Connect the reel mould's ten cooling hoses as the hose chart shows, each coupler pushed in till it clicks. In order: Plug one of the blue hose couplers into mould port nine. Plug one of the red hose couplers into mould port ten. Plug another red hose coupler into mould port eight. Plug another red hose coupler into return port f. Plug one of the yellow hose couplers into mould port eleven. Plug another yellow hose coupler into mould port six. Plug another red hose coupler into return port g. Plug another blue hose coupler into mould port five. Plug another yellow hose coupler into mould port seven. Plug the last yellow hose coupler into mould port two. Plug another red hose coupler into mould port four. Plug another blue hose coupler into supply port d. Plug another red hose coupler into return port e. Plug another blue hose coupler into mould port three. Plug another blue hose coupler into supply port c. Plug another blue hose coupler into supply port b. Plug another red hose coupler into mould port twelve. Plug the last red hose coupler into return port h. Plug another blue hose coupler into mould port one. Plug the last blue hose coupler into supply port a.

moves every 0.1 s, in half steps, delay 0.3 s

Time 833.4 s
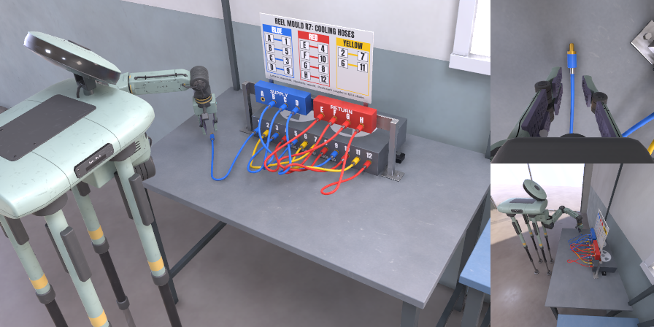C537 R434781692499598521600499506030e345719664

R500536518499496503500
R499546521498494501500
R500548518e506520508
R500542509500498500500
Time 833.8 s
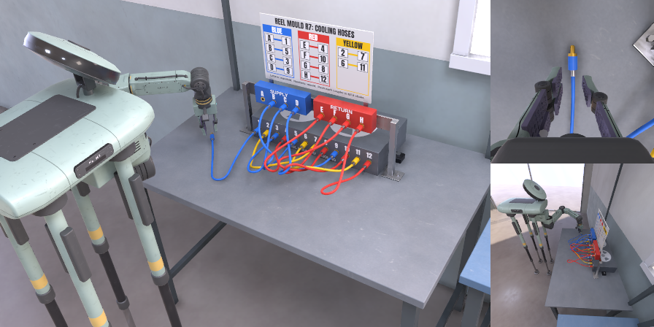C537 R434784693498598521600500507030e345719664

R500534504
R500520500
R500506500
hold
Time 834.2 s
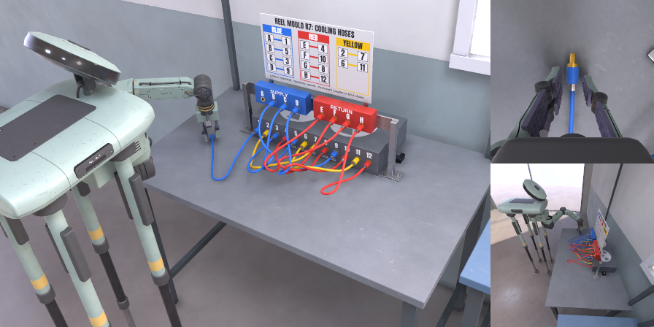C537 R434793696497598520600501509030e347724666

R500502500500500500470
hold
hold
hold
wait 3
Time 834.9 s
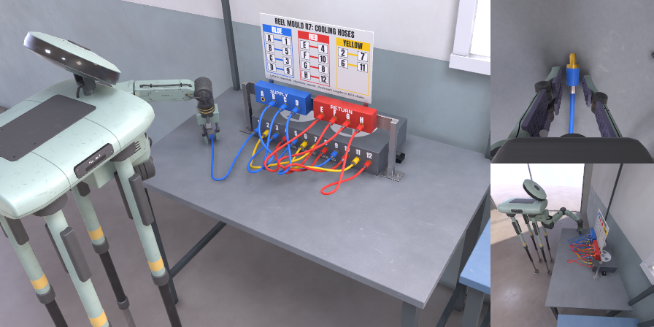C537 R434795696497598520600501509030e347725666

R500500500
hold
hold
hold
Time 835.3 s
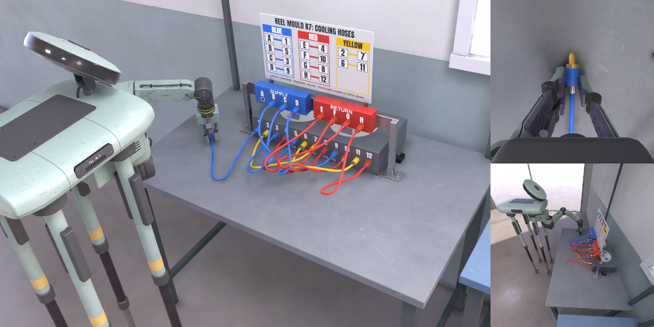C537 R434795696497598520600501509018e347725666

hold
R500498500
R500482500
R500462500
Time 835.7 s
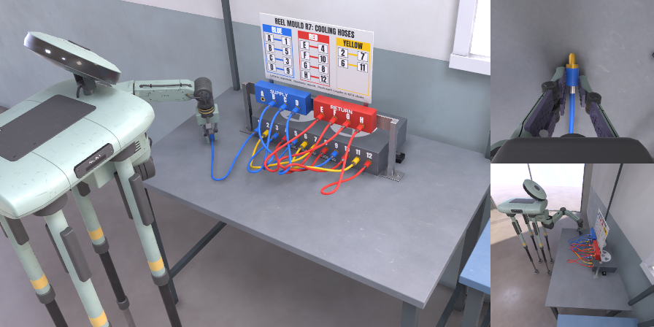C537 R434795696498598520600501509017e347725666

R500442500e501470493
R500434500e500464491
R500438500e500468491
R500454500
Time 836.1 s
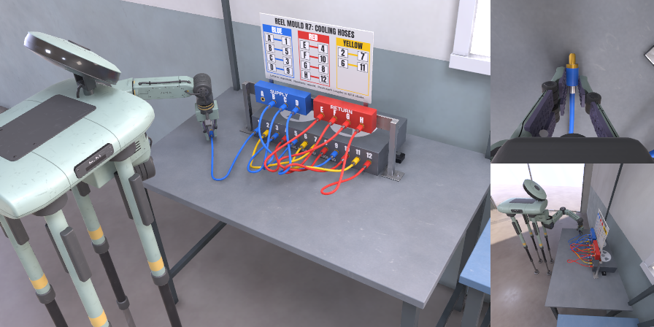C537 R434790696498598520600501509017e347724666

R501474502
R500492500
hold
hold
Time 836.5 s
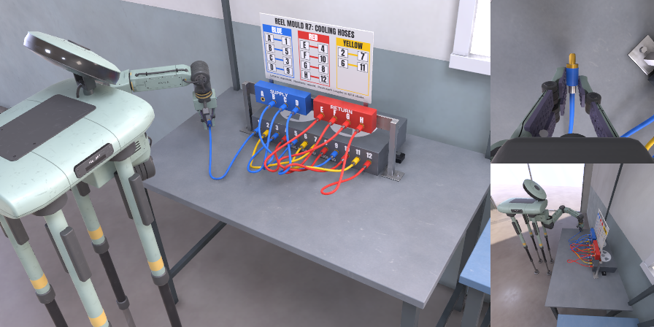C537 R434778696498598520600500509017e347717664

R510480493500506500500
R523456487500516500500
R536428478500526500500e520470499
R546408471499532498500e528462498
R554396465499536498500e535462499
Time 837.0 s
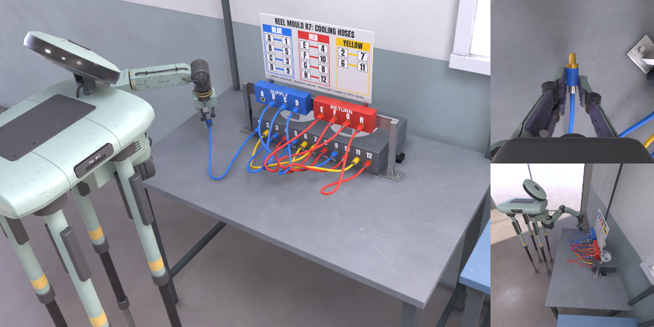C537 R434776696498598520600501508017e347716664

R556398464500538500500e543464502
R568410461500540500500e554468507
R578428456500540500500e567474510
R595458448500540500500e578484514
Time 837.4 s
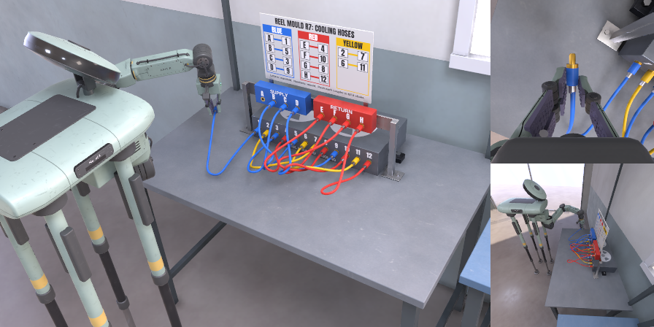C537 R444757690503598520599500485017e353709664

R603486446500538500500
R598510455500530500500e591528527
R585526473499522498500e577542527
R556540497499512498500
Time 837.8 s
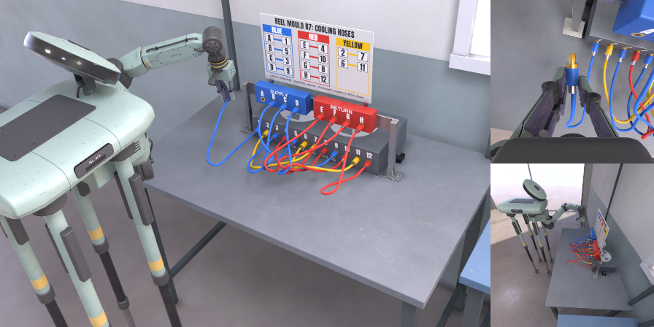C537 R460742680509598518590500456017e367703665

R527540516
R510526515
hold
R500500500
